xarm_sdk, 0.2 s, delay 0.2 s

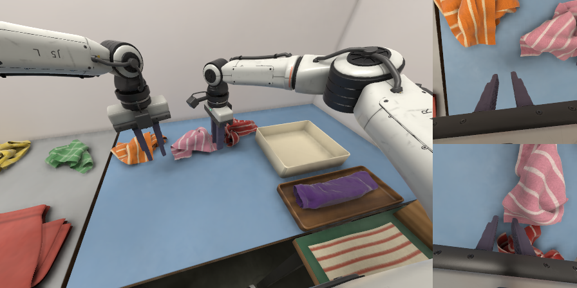R 584 -143 40, 0 -1 -100, 99 15 0, 31. L 523 68 99, 0 0 -100, 24 -97 0, 29. Base. Head -15 42. Camera 151 -22 438, 72 -19 -67, -26 -97 0
right.set_servo_cartesian([584.3, -143.5, 39.6, -180.0, 0.5, 98.9])
right.set_gripper_position(206)
left.set_servo_cartesian([523.1, 68.4, 98.7, 179.7, 0.1, 13.8])
left.set_gripper_position(196)
base.move(0.0, 0.0, 0.0)
head.move(-15.1, 42.0)

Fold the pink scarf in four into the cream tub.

right.set_servo_cartesian([593.1, -139.0, 18.9, -180.3, -0.4, 101.7])
base.move(0.0, -0.1, 0.0)
